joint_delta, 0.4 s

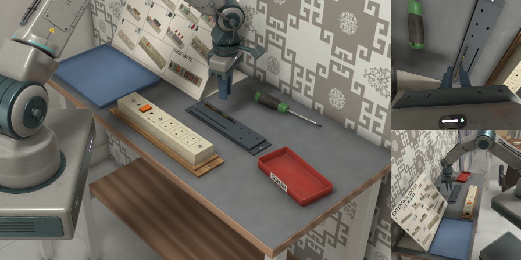R joints -61 49 -33 94 34 48 40, 489 350 74, -1 0 -100, -43 -90 0, 16. Torso joints 581. Base. Camera 434 -976 951, -1 80 -60, 100 1 -1

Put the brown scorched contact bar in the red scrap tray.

R467519466537561481676500
